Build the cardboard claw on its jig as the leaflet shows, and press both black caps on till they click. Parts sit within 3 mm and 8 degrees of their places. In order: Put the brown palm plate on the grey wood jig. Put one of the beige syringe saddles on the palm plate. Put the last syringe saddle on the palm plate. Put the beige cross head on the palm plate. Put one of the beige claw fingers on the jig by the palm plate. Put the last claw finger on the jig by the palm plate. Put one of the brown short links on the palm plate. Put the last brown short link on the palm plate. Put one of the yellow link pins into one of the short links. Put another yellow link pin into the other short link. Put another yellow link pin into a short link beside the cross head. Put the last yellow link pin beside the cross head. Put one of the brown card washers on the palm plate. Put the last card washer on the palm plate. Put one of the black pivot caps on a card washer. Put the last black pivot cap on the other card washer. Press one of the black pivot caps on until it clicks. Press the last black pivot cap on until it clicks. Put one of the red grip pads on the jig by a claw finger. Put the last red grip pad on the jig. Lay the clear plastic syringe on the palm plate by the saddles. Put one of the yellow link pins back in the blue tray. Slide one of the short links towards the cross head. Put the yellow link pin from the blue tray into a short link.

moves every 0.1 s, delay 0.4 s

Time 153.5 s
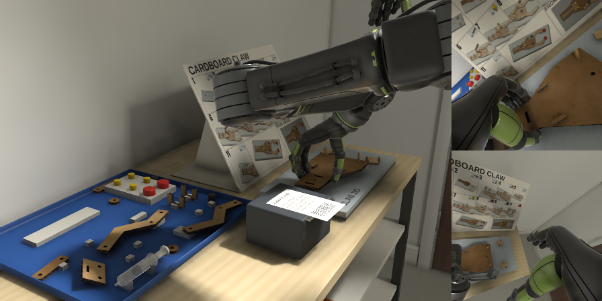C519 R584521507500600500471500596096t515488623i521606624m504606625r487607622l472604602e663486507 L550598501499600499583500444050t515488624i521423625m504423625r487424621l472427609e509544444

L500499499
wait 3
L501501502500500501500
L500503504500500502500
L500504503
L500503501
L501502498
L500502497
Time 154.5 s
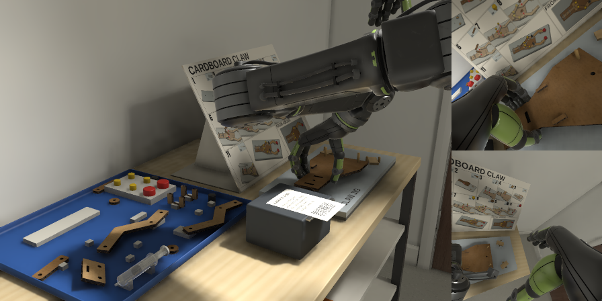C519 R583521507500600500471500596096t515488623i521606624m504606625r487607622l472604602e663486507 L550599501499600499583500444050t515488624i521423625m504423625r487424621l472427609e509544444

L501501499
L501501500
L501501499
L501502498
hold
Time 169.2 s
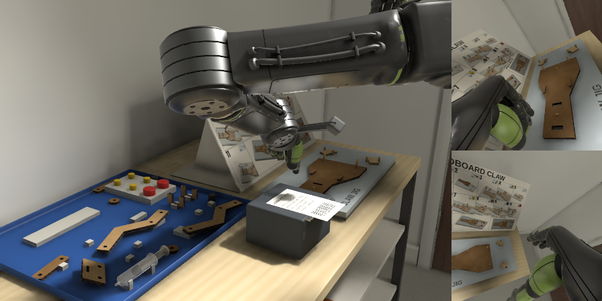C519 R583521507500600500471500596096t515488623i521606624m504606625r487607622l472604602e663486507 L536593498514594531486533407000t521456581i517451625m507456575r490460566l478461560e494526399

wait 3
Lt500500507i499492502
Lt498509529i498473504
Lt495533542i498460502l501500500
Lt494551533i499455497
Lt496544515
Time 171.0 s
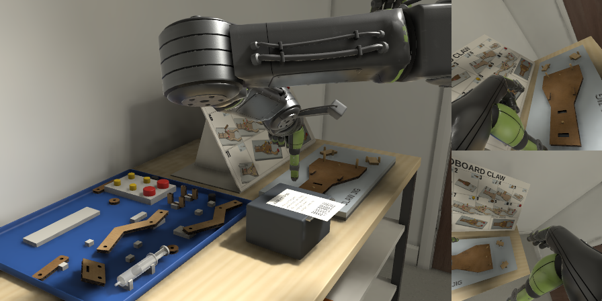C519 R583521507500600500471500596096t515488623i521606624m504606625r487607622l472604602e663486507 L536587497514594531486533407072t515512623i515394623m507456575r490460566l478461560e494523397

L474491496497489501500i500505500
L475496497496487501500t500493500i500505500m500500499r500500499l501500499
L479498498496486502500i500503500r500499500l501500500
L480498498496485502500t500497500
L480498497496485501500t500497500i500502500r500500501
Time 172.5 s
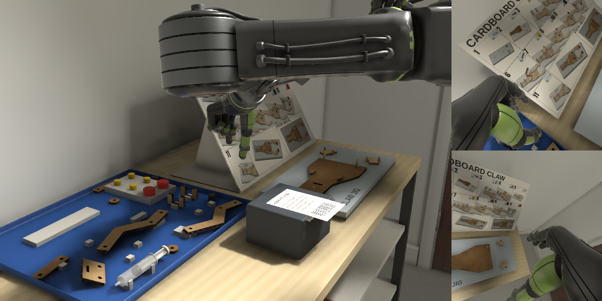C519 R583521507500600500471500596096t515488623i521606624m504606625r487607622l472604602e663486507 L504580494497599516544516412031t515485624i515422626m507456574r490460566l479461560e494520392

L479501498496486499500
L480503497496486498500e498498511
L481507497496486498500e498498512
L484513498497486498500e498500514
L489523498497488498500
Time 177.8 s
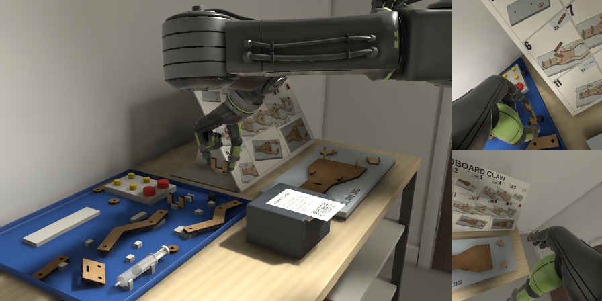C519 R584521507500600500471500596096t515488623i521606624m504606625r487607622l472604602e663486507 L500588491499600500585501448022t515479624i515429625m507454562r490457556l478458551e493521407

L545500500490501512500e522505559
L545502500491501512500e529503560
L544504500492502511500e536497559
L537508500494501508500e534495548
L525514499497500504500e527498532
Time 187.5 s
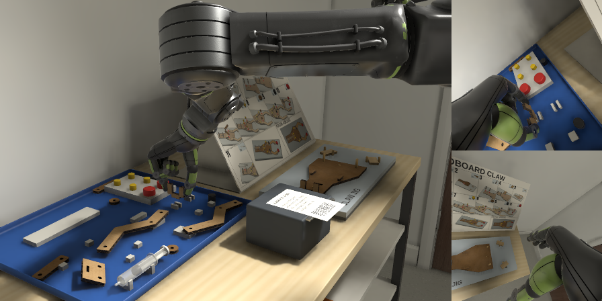C519 R583521507500600500471500596096t515488623i521606624m504606625r487607622l472604602e663486507 L476598482500600500586500448021t515479624i515428625m507456565r490459557l479459552e494519399

L504476500
L517475503
L532479508
L543487511
L549495513
L551499513499500501500
L551499513497500503500e501495542
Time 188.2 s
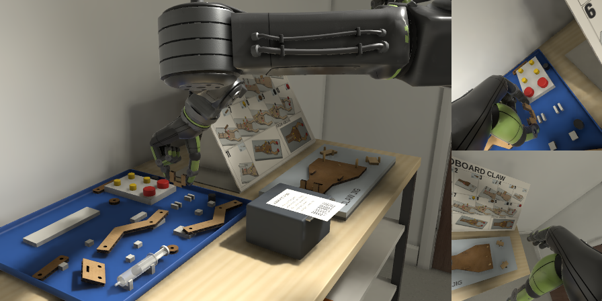C519 R583521507500600500471500596096t515488623i521606624m504606625r487607622l472604602e663486507 L479591482500600500586500448022t515478624i515428625m507455562r490458556l478458551e494518397

L551499513494501507500e506493557
L552499513492501510500e512493567
L553500514491501511500
L553500514490501512500
L552501513490501512500
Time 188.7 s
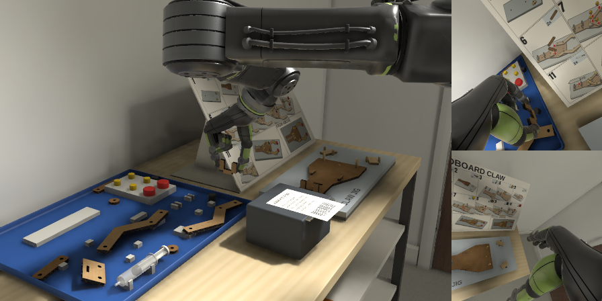C519 R583521507500600500471500596096t515488623i521606624m504606625r487607622l472604602e663486507 L504588489497600499586502448022t515478624i515428625m507455562r490457556l478458551e494517412

L552501513491502512500e546499566
L548503512492502510500e551490559
L541504511494501508500e549492546
L529510507496500505500e535501529
L518515503
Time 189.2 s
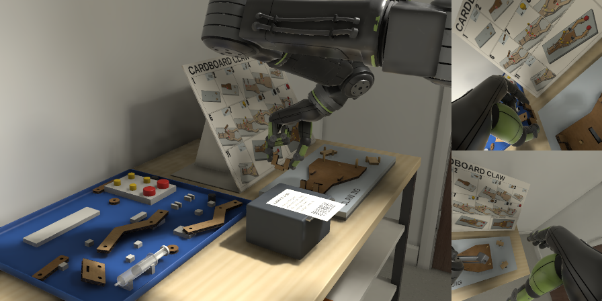C519 R584522508500600500471500596096t515488623i521606624m504606625r487607622l472604602e663486507 L532588497475595483583512446022t515478624i515428625m507455562r490457556l478458551e507517450

L508515500
L502512499
L500506499
hold
hold
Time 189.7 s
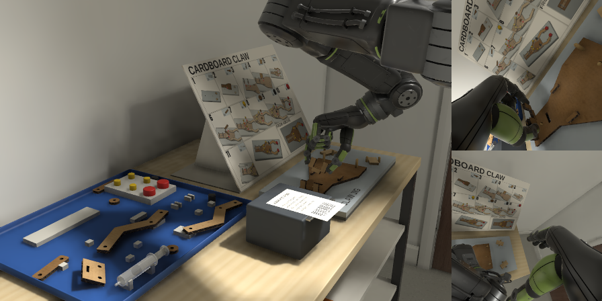C519 R584521507500600500471500596096t515488623i521606624m504606625r487607622l472604602e663486507 L551592501463589474581517443022t515478624i515428625m507455562r490457556l478458551e530516472

hold
L501501500500501501500
L502503500500502502500
L503503501
L503502502
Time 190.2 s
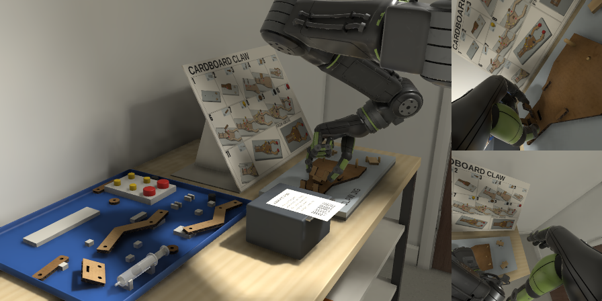C519 R584521507500600500471500596096t515488623i521606624m504606625r487607622l472604602e663486507 L551596501463589474580517443022t515478624i515428625m507455562r490457556l478458551e530519472

L503501502
L503500501501501499500
L501499498507500496500
L500497495512500493500
L499497494515500491500
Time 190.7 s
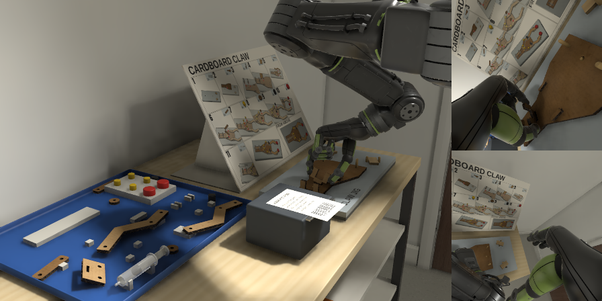C519 R584521507500600500471500596096t515488623i521606624m504606625r487607622l472604602e663486507 L552598502461589475579518442022t515478624i515428625m507455562r490457556l478458551e532520473

L499498494515500490500e480497485
L498499494513499488500e478497482
L497499495509499486500e474498477
L496500497503499485500e475497476
L496500500498500485500
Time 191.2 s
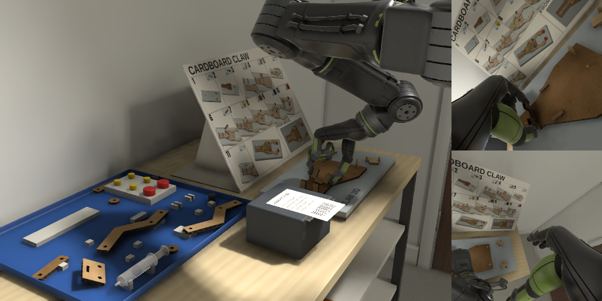C519 R584521507500600500471500596096t515488623i521606624m504606625r487607622l472604602e663486507 L552598502471596493581520445022t515478624i515428625m507455562r490457556l478458551e526520469

L499500500497500491500
L501499500
hold
hold
L501500499
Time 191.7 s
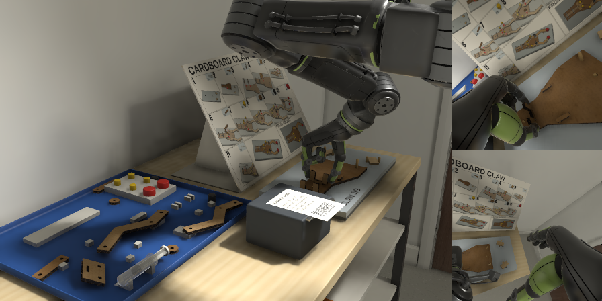C519 R583521507500600500471500596096t515488623i521606624m504606625r487607622l472604602e663486507 L550598501497600500585503447022t515478624i515427625m507455562r490457556l478458551e513518458

L500501499
hold
Lt500492499i502512498r500499500
L501499499500500500500
hold
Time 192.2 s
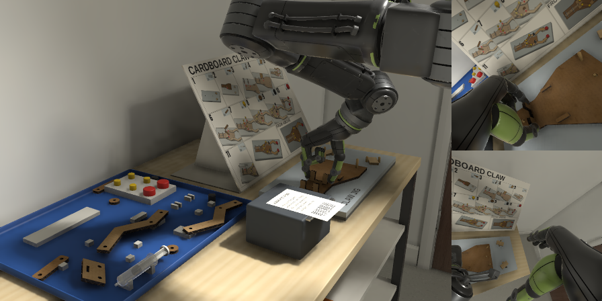C519 R584521507500600500471500596096t515488623i521606624m504606625r487607622l472604602e663486507 L550599501497600500585502447022t515478624i515427625m507455562r490457556l478458551e513518457

Lt500493499i501508499
Lt500498500i500503500
Lt500501500i500499500
Lt500503500i500497500
Lt500505500i500495500
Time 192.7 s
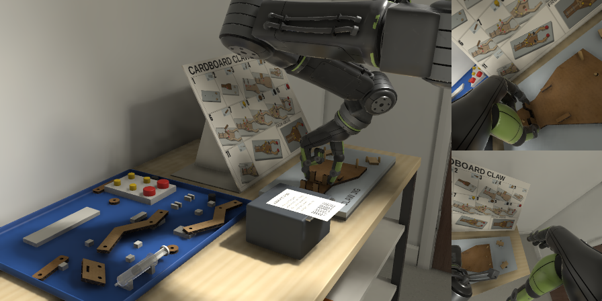C519 R583521507500600500471500596096t515488623i521606624m504606625r487607622l472604602e663486507 L550599501498600500585502447022t515478624i515428625m507455562r490457556l478458551e512518457

Lt500506500i500495500m500501505r500502503l500502504
L501499500t500504500i500497500m500502507r500501503l500501503
Lm500502507r500502506l501502506
Lm499500506r500501504l501500503
L501497499m499500505l500500503
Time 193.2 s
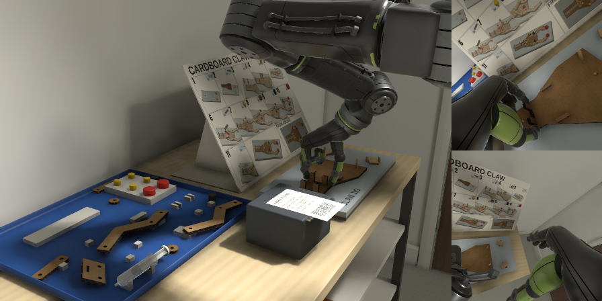C519 R584521507500600500471500596096t515488623i521606624m504606625r487607622l472604602e663486507 L550599501498600500585502447028t515482624i515423625m507455563r490457556l478458551e512518457

L501494499r500500502l500500502
L501490500m500500502r500500502
L501486500r500500502
L501479500r500500502l501500501
L501475500
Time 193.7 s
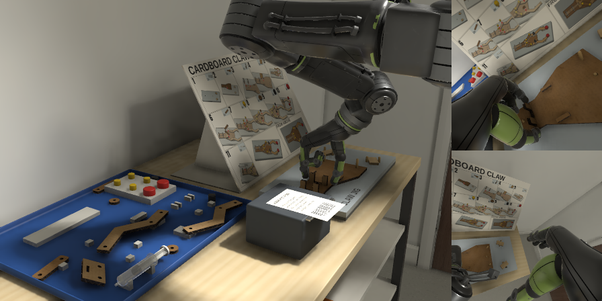C519 R583521507500600500471500596096t515488623i521606624m504606625r487607622l472604602e663486507 L550599501498600500585502447031t515485624i515421625m506457573r490459562l478460557e512518457

L501483499e499488498
L501494499r500501501l500501501
hold
hold
hold
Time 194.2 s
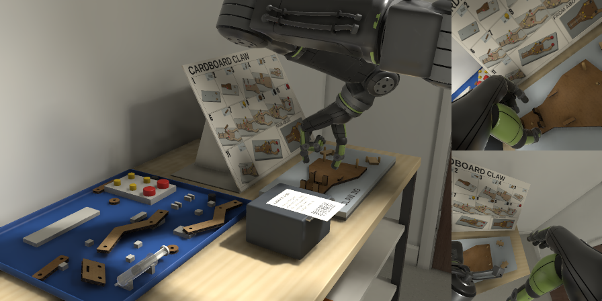C519 R583521507500600500471500596096t515488623i521606624m504606625r487607622l472604602e663486507 L550589501498600500585502447031t515485624i515421625m506457574r490459565l479460559e511514455

Lt500503501i500496501
Lt500511501i499487501
Lt500520500i500479499
Lt500522498i500479497
Lt501516497
Lt500508498
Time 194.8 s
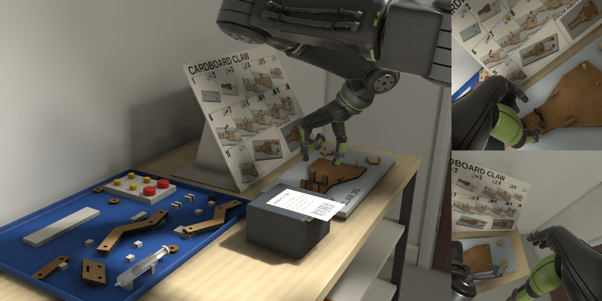C519 R583521507500600500471500596096t515488623i521606624m504606625r487607622l472604602e663486507 L550589501498600499585502447035t515487625i515418626m506457574r490460566l479461560e511512455

Lt500503499
hold
hold
Le499505499
Le495516495
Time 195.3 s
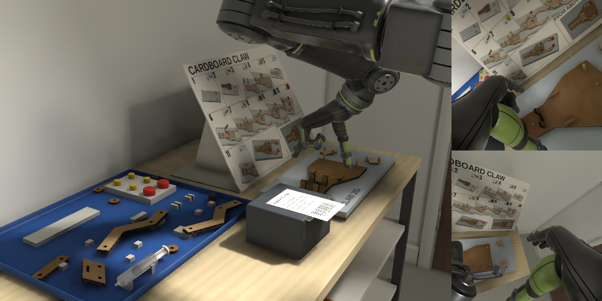C519 R583521507500600500471500596096t515488623i521606624m504606625r487607622l472604602e663486507 L550589501498600499585502447071t515512623i515395624m506457574r490460566l479461560e511512455

Re500501500 L501499500e493527492
Le494532491
Le495529491
Le497529491
L501498500501500500500e499529491
Le501530491
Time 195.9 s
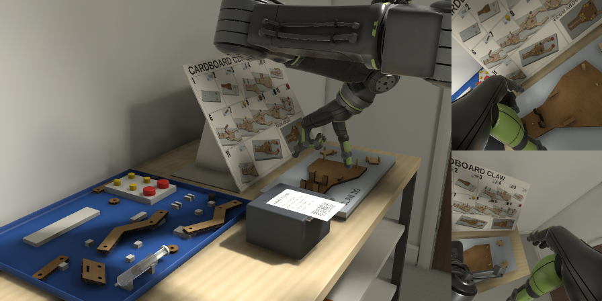C519 R584521507500600500471500596096t515488623i521606624m504606625r487607622l472604602e663486507 L550589501498600499585501447071t515512623i515395624m506457574r490460566l479461560e509519453

Le502529491
Le504527492
hold
hold
hold
